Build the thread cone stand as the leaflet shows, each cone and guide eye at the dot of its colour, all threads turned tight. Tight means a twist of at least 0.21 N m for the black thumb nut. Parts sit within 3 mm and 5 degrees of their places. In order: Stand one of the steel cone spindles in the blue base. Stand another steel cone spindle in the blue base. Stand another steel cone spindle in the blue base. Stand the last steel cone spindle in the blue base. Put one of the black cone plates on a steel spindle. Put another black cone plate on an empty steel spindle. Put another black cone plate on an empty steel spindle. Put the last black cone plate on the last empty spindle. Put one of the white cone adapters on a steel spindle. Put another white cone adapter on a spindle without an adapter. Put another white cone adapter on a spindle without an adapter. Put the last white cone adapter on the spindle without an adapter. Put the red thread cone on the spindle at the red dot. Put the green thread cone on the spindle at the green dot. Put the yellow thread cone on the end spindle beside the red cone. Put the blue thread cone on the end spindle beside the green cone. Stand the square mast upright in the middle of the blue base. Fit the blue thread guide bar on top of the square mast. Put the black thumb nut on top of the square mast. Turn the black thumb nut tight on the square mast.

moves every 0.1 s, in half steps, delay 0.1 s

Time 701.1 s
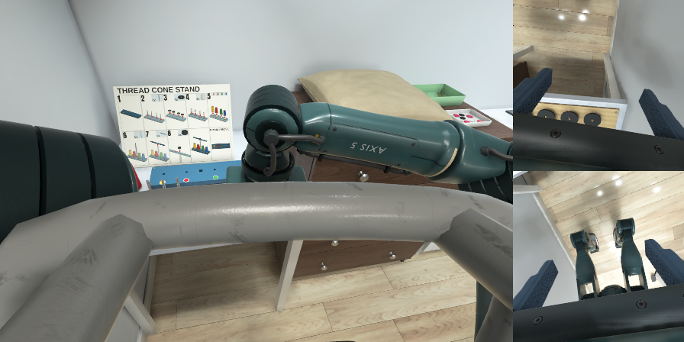C542 R509587316500600500600500505110e583545308 L422613305501600499400501494110e478521271

hold
B502498497
B508494489
B517488478
B525481467
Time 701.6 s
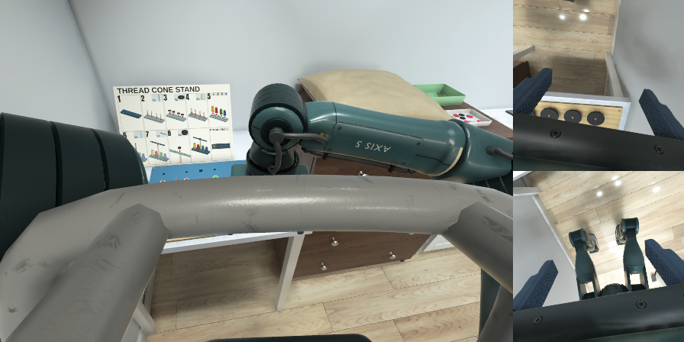C542 R512587318500600500600500503110e585545308 L425613308501600500400501496110e479521272

B532475458
B538470450
B543466443
B546463437
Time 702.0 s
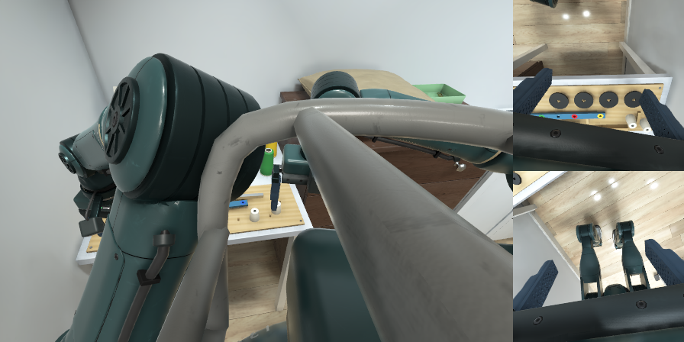C542 R534587331500600500600500491110e603545312 L446613333501600499400501509110e493521288

B548461434
B549460433
B548460434
B546462436
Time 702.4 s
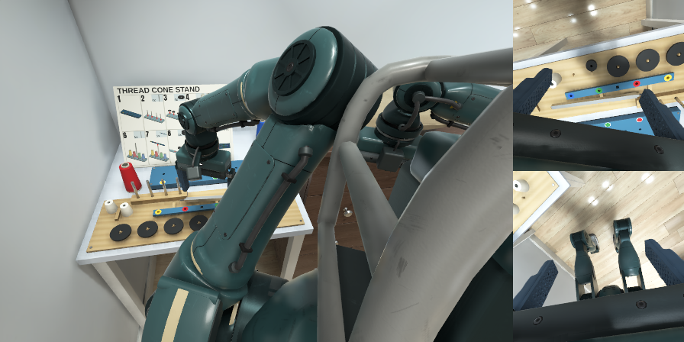C542 R570587345500600500596500472110e633545313 L484613364500600499404501528110e521521311

B543465441
B539469447
B533474456
B526480465
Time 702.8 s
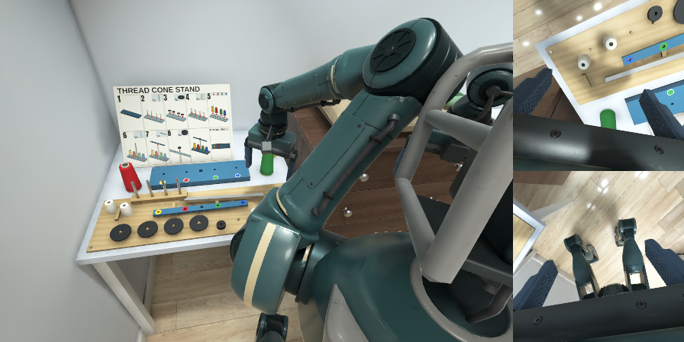C542 R602588352500600500590500456110e660545309 L521613384500600499410500544110e550521326

B519486475
B511492485
hold
hold
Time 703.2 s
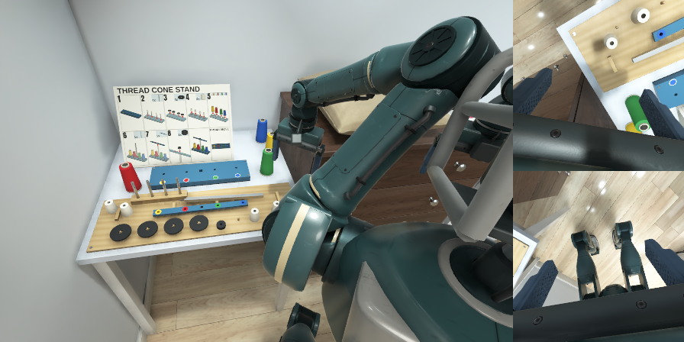C542 R615588353500600500587501450110e672545305 L536613390500600499413500550110e564521331

hold
hold
hold
hold
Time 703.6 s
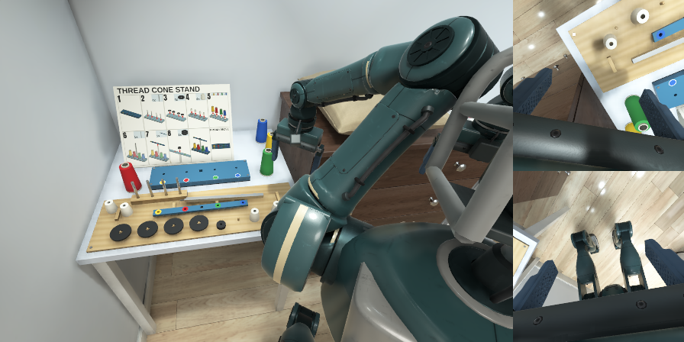C542 R615587352500600500587500450110e672545305 L535613390500600499413500549110e563521331

hold
L478502502500500500460
L454506501500500500460
L426510503500502500460
L406512505500502500460e439482544
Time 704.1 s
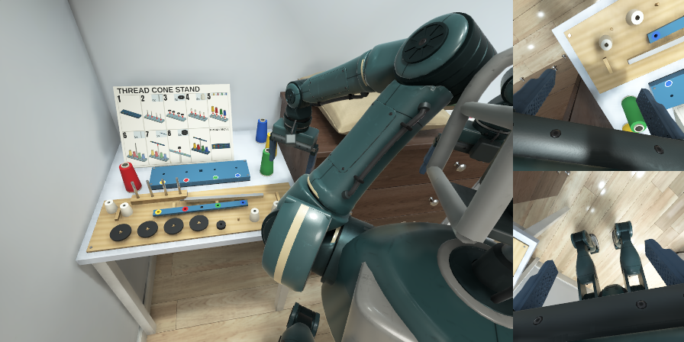C542 R615587352500600500587500450110e672545305 L531614390500600499413501549098e561520334

L392514504500502500460
L388514504500502502460e442496556
L388514504500502502460e456508561
L388512506500502502462e452512562
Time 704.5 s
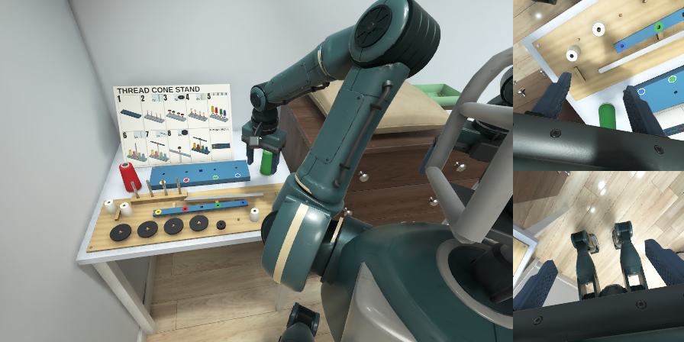C542 R615587352500600500587500450110e672545305 L510616391501600499414501551062e548517344

L388512504e434508555
L388512504500502502500
L388514504502502502500
L388514504
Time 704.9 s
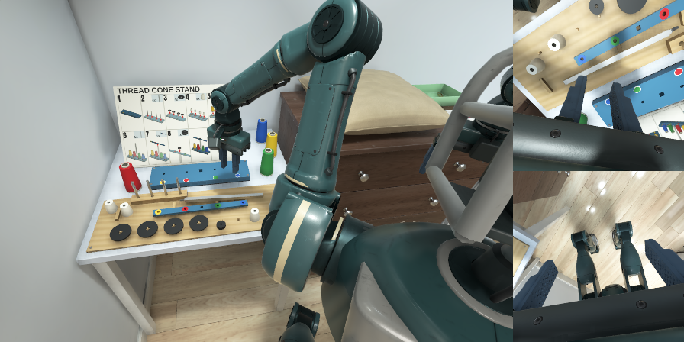C542 R615587352500600500587500450110e672545305 L487619391501600499415501552026e534519355

L388512504500502502500e410516526
L388512506500504502500
L390514506
L390514504
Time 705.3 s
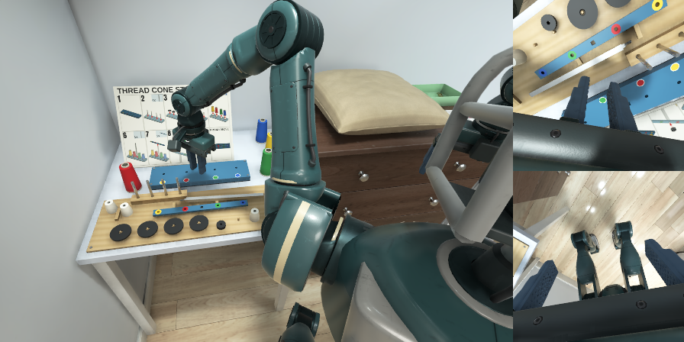C542 R615587352500600500587500450110e672545305 L463622392500600500416500554024e515522361

L390514504500502500500
L390512504e423546523
L390514504500502502500e425552519
L390514504500502502500
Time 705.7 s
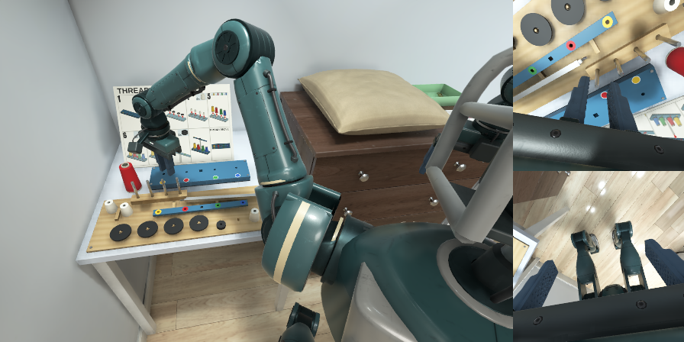C542 R615587352500600500587500450110e672545305 L440625393501600500416501555024e498531366

L394514504
L400512505502502502500e433566511
L428520505e453558511
L458524503
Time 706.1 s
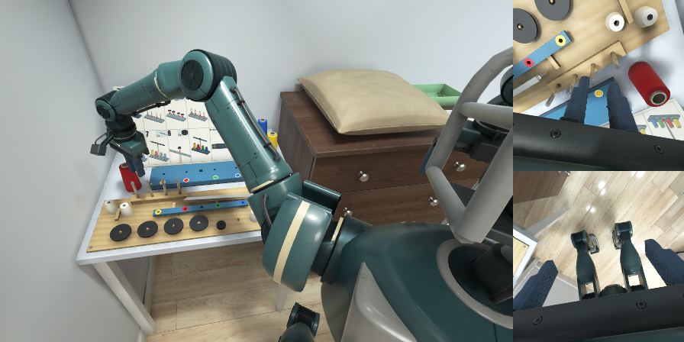C542 R615587352500600500587500450110e672545305 L418628393501600500417501556024e482544368

L482518501
hold
hold
hold
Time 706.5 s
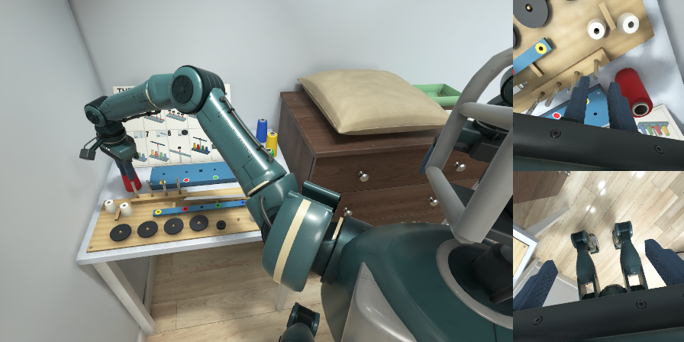C542 R615587352500600500587500450110e672545305 L412631393500600500417500556024e478549368

L504516500500502498500
L508534499
L506552500
L502558502
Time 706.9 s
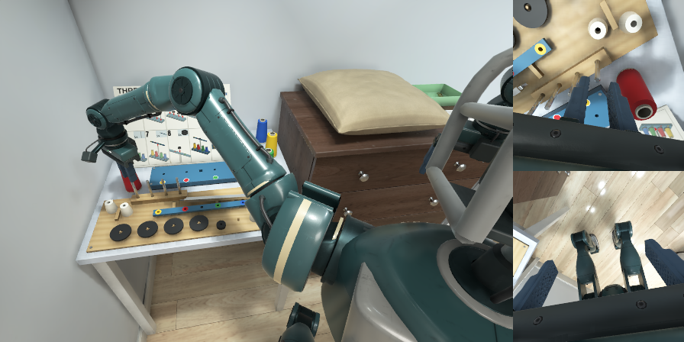C542 R615587352500600500587500450110e672545305 L413635393501600500418500557024e477550369

L500552500
L500540500
L500522500
hold
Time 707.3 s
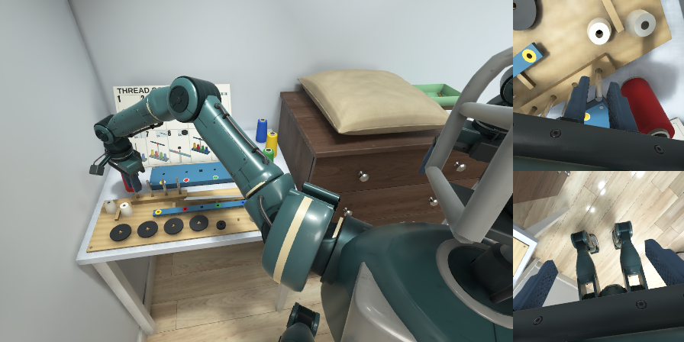C542 R615587352500600500587500450110e672545305 L413646393501600500418501557024e475556370

hold
L500498502498500500476
hold
L500500500
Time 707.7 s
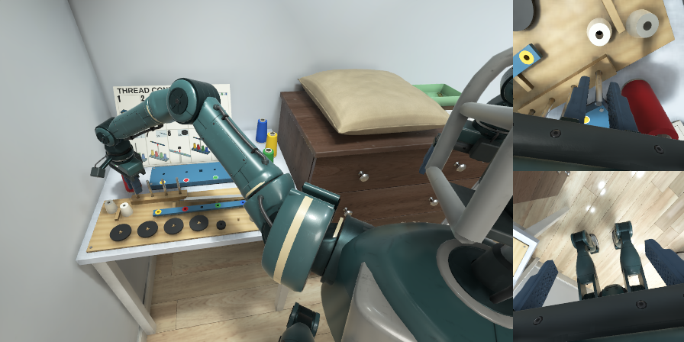C542 R615587352500600500587500450110e672545305 L413646393501600500418501557020e475556370

hold
hold
hold
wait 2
L500480500
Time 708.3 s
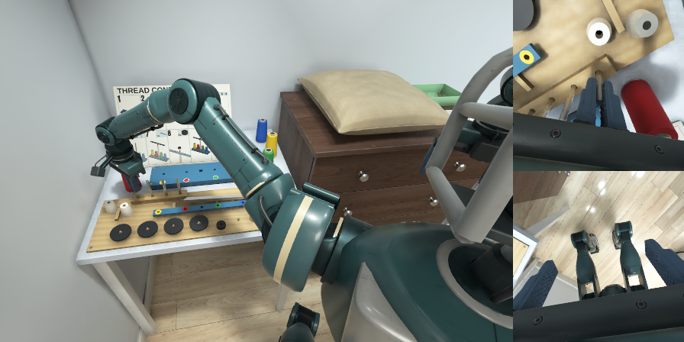C542 R615587352500600500587500450110e672545305 L413646393501600499418501557007e475556370

L502458504
L512442525
L521444549
L531468576e519500517
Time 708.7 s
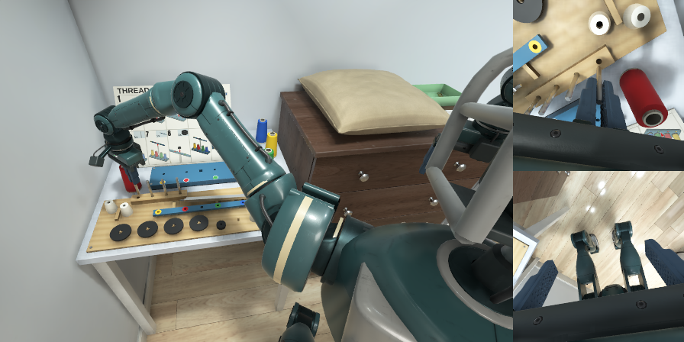C542 R615587352500600500587500450110e672545305 L414637397501600499418501557007e477553371

L541496595
L543514601
L541518593
L529522568
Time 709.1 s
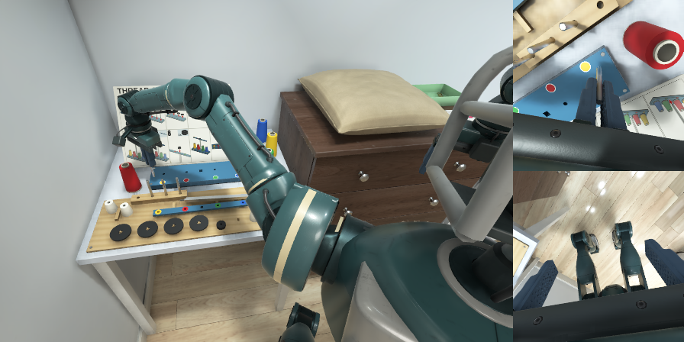C542 R615587353500600500587500450110e672545305 L422636416501600499418501557007e481557376

L517524541
L507518516
L502506506
hold
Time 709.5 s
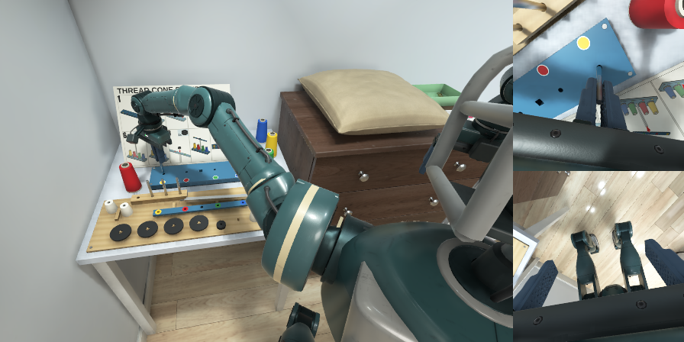C542 R615587353500600500587500450110e672545305 L426640423501600499418501557007e482564380

hold
hold
L500504500
L500508500
L500512500
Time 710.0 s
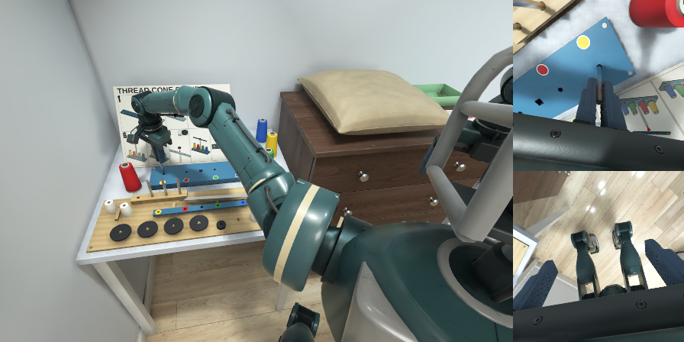C542 R615587352500600500587500450110e672545305 L426641424501600499418501557007e482564380

L500510500
L500510500
L500510500
L500512500
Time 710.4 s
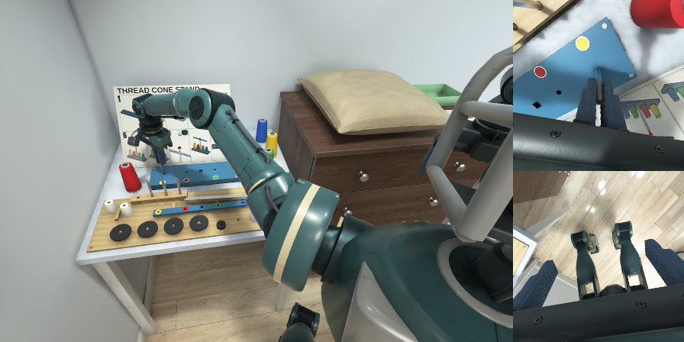C542 R615587352500600500587500450110e672545305 L426643424500600499418501557007e482565380

L500510500
L500510500
L500510500
L500512500
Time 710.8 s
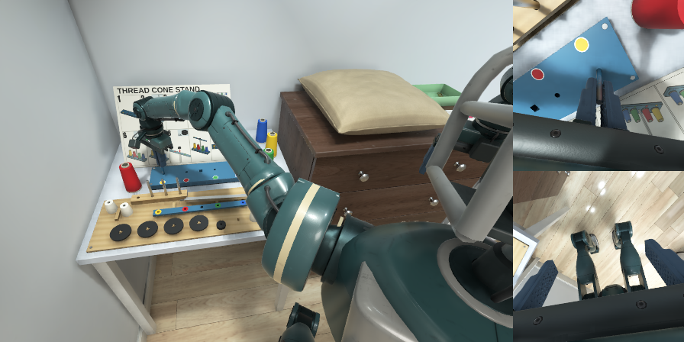C542 R615587352500600500587500450110e672545305 L426645424501600499418501557007e481566380

L500510500
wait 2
L500500500
hold
L500500500500500500513
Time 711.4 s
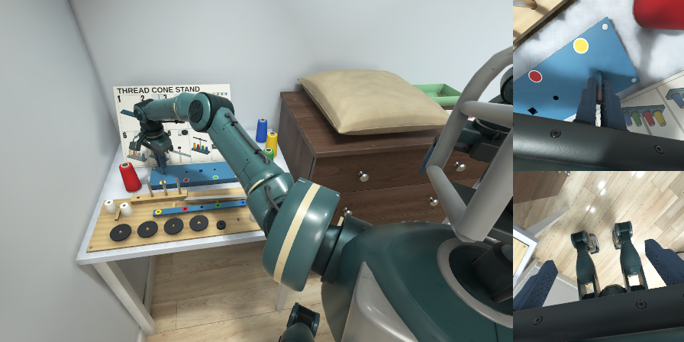C542 R615587352500600500587500450110e672545305 L425647424501600499418501557007e481568380

hold
hold
hold
L500496500
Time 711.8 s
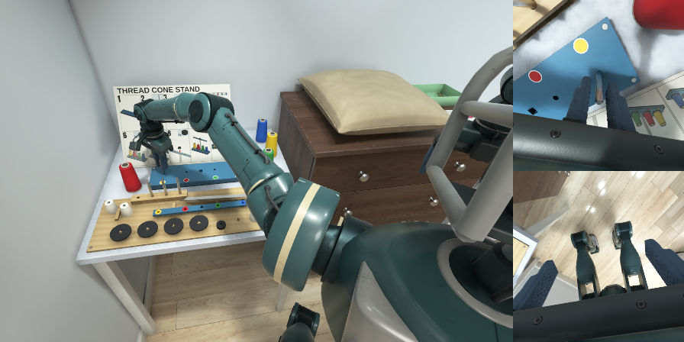C542 R615587352500600500587500450110e672545305 L425647424501600499418501557020e481568380

L500478500
L500456498
L499428492e507456487
L498414478e511440481
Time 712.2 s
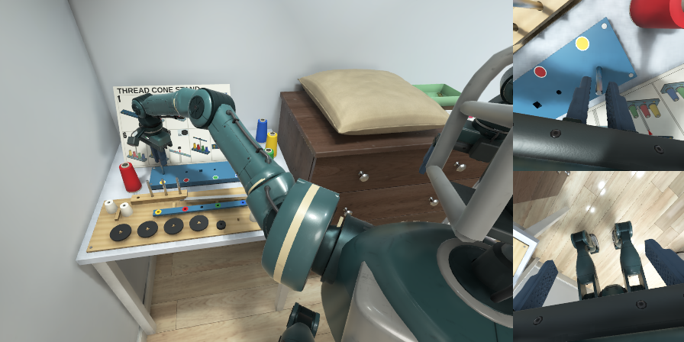C542 R615587353500600500587500450110e672545305 L425641423501600499418501557020e482565380

L496436444e518426475
L493474408500500500504e520424471
L492498390e514430465
L494504394
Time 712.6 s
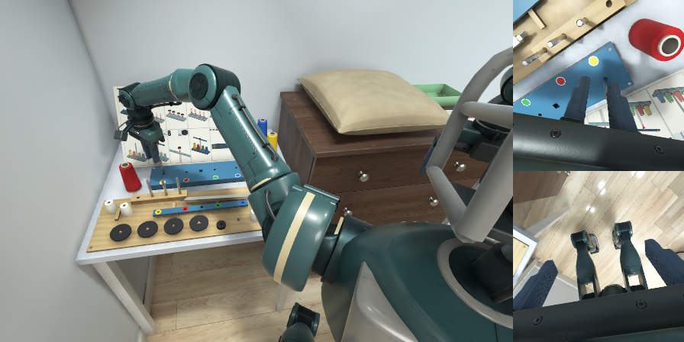C542 R615587352500600500587500450110e672545305 L425630410501600500418501557024e485551375

L496514422
L497524454
L499520482
L500508494
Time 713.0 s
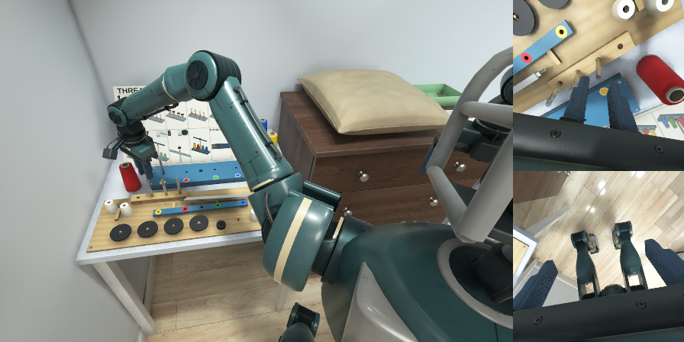C542 R615587352500600500587500450110e672545305 L424633396501600500418501557024e485543370

hold
hold
L498514500
L498528500
L500544500
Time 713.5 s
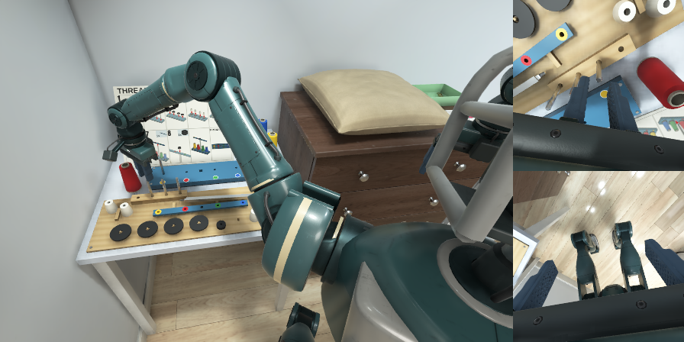C542 R615587352500600500587500450110e672545305 L424634395501600500418501557024e485544370

L500548502
L500546500
L500534500
L500518500
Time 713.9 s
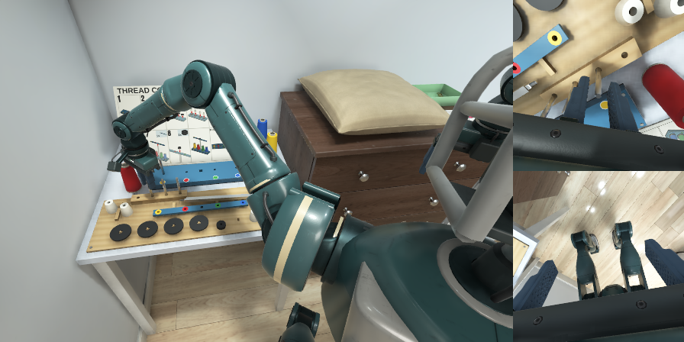C542 R615587353500600500587500450110e672545305 L424644395501600500418501557024e482548372

hold
hold
L500500500500500500476
hold
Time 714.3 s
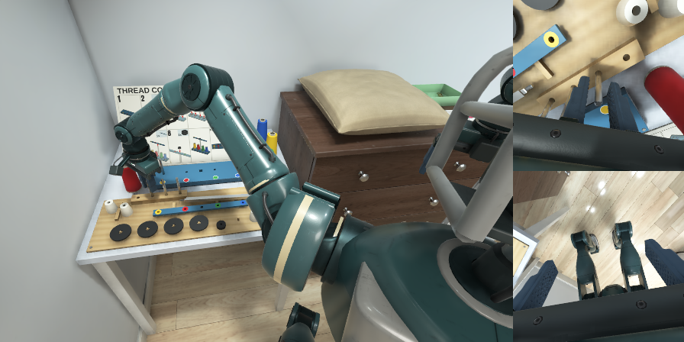C542 R615587352500600500587500450110e672545305 L424646395501600500418501557024e482549372

hold
hold
hold
hold
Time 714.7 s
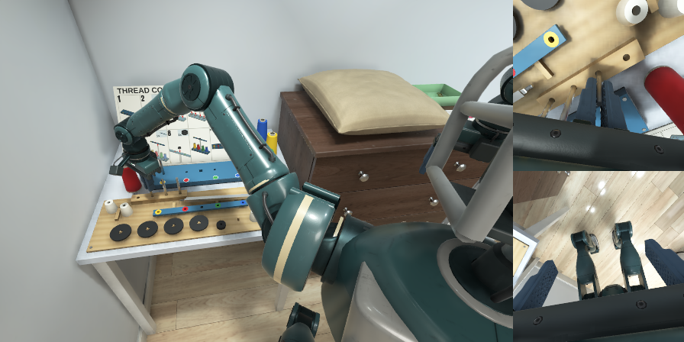C542 R615587352500600500587500450110e672545305 L424646395501600500418501557007e482549372

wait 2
L500480500
L502460502
L511442515e522472494
L522442532e528474498
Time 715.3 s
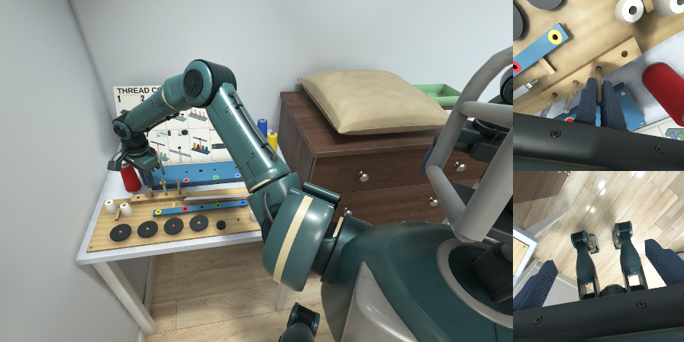C542 R615587352500600500587500450110e672545305 L424641396501600500418501557007e483547372

L538462557
L551492575
L558510584
L560514586
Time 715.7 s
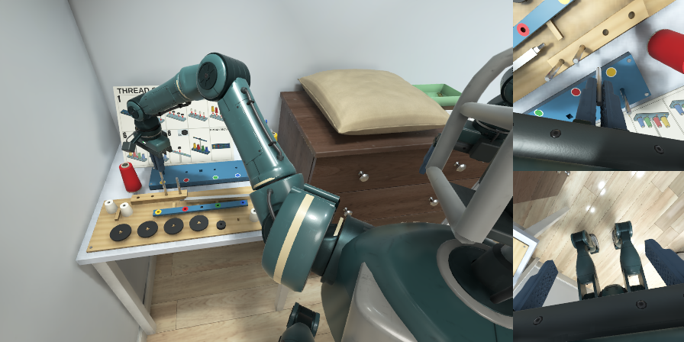C542 R615587352500600500587500450110e672545305 L433635408501600499418501557007e490545374

L558512582e528522528
L553512574
L536518554
L520524531
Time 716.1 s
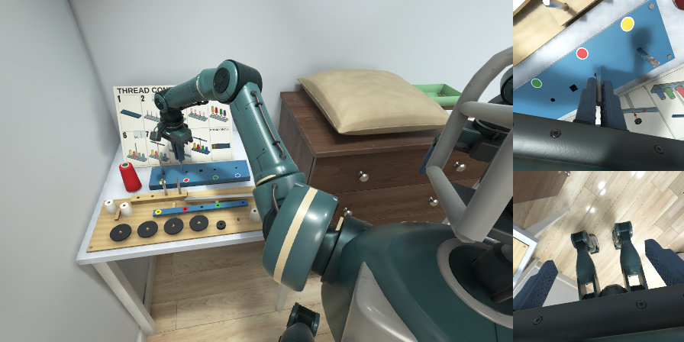C542 R615587352500600500587500450110e672545305 L444638425500600499418501557007e496550381

L507518512
hold
hold
hold
hold
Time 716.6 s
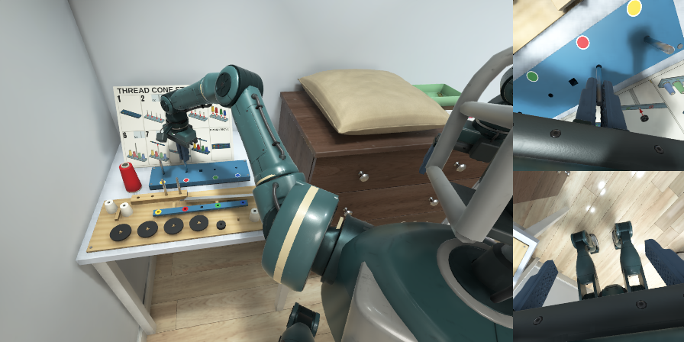C542 R615587352500600500587500450110e672545305 L446641427501600499418501557007e497554383

hold
L500500498
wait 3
L498502500
L498506500
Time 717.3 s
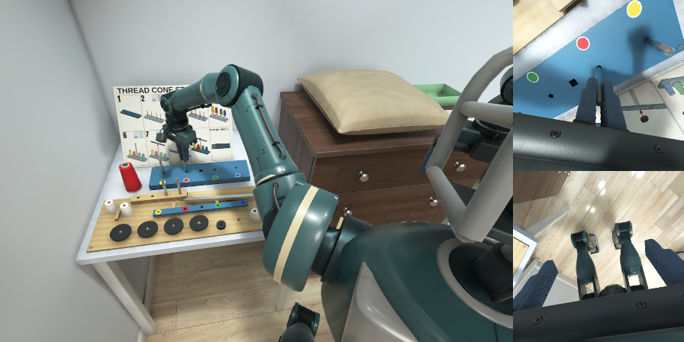C542 R615587352500600500587500450110e672545305 L445641427501600499418501557007e497553383

L498510500
L500510500
L500510500
L500510500
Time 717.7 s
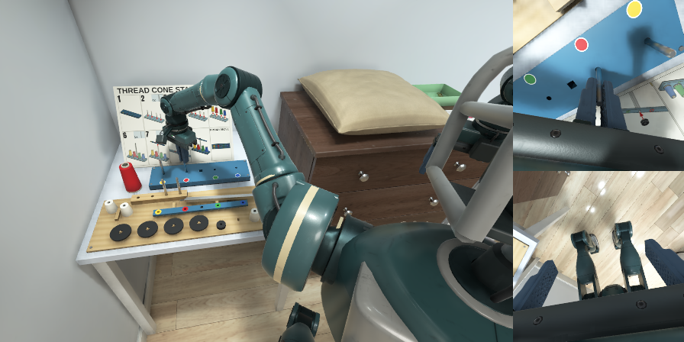C542 R615587352500600500587500450110e672545305 L445642427501600499418501557007e496554383

L500512500
L500512500
L500512500
L500510500
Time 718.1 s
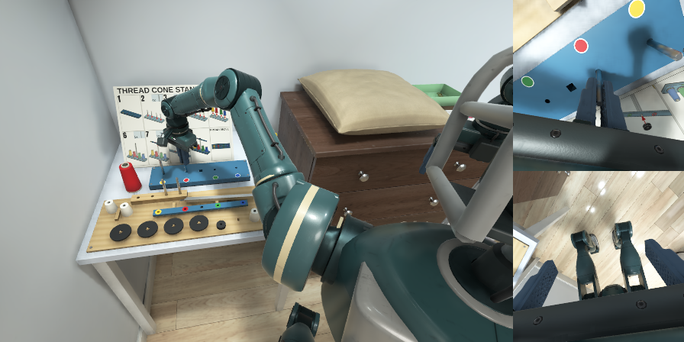C542 R615587352500600500587500450110e672545305 L445645427501600499418501557007e496556384

L500510500
L500510500
L500508500
hold
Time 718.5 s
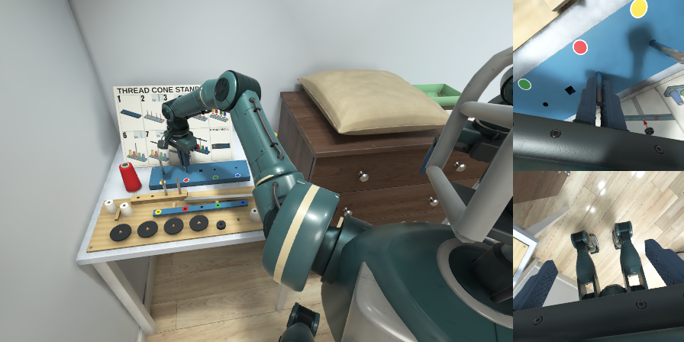C542 R615587352500600500587500450110e672545305 L445647427501600499418501557007e496557384

hold
hold
L500502500500500500513
hold
hold
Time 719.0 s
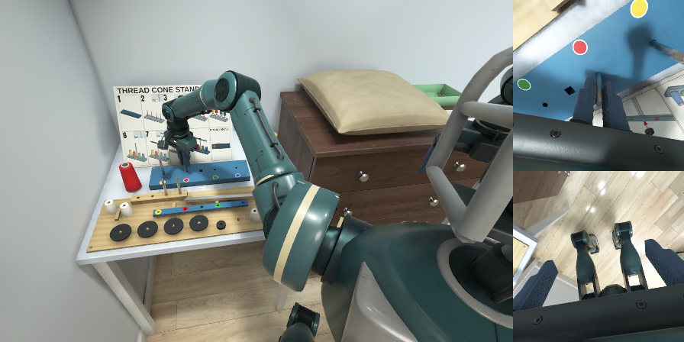C542 R615587352500600500587500450110e672545305 L445647427501600499418501557020e496557384

hold
L500496500
L500482500
L500462500
L500438498
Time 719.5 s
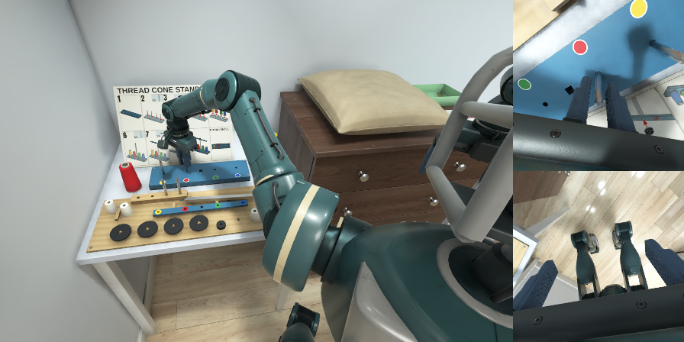C542 R615587353500600500587500450110e672545305 L445646427501600499418501557020e496556384

L497422492500496500500e509458481
L488434471500484500500e504456478
L480458449500474500504e504460478
L475482436500468500500e503468480
